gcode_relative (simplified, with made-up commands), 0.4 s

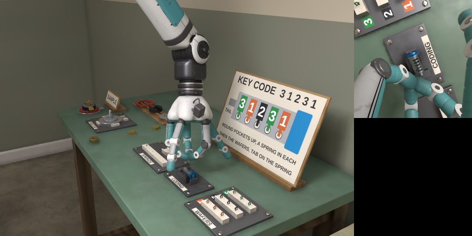R 630 -106 49, -19 -24 -95, -15 97 -22, 0, tips 0 -5 133, 89 -29 145, 5 4 134, -6 4 134, -100 -33 140. Base. Camera 173 -657 426, 57 74 -36, 80 -61 0

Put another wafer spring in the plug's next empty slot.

G91 G1 X-0.5 Y-3.6 Z0.3 A-3.5 B-4.9 C-18.4 S8.1
